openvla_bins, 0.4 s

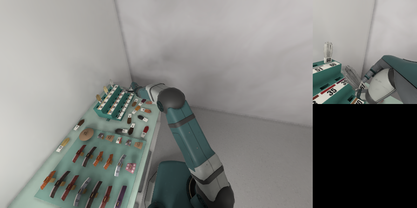R -224 -115 884, -57 33 75, 2 -91 41, 10, tips 15 30 124, 15 64 125, 7 45 63. Base. Head 13 50. Camera 715, 0 -64 -77

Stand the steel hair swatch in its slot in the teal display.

66 121 110 113 73 195 0 128 128 128 128 128 128 128 128 128 128 128 128 128 128
